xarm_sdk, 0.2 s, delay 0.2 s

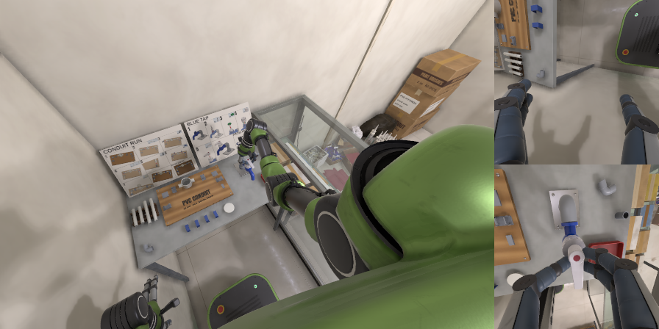R 639 -347 170, 3 -16 -99, 1 -99 16, 13, tips 0 -15 143, 12 16 146, -12 13 146. L 241 222 194, 43 0 -90, -90 0 -43, 126, tips 0 75 145, 12 -74 147, -12 -74 147. Camera 93 -35 983, 52 -29 -80, -48 -88 0
right.set_servo_cartesian([638.5, -347.0, 170.0, 170.8, -1.4, 0.8])
right.set_gripper_position(86)
right.move_thumb(0.0, -15.2, 143.3)
right.move_index(11.5, 15.9, 146.3)
right.move_middle(-11.5, 13.3, 146.2)
left.set_servo_cartesian([241.0, 221.7, 194.0, -154.2, 0.1, -90.0])
left.set_gripper_position(850)
left.move_thumb(0.0, 75.2, 145.4)
left.move_index(11.5, -74.1, 146.5)
left.move_middle(-11.5, -74.1, 146.5)

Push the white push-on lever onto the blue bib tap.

right.set_servo_cartesian([639.9, -347.4, 175.8, 170.8, -1.2, 0.8])
right.set_gripper_position(0)
right.move_thumb(0.0, 9.8, 130.3)
right.move_index(11.5, -7.1, 136.3)
right.move_middle(-11.5, -9.2, 135.6)
left.set_servo_cartesian([243.3, 220.9, 194.0, -154.3, 0.2, -90.0])
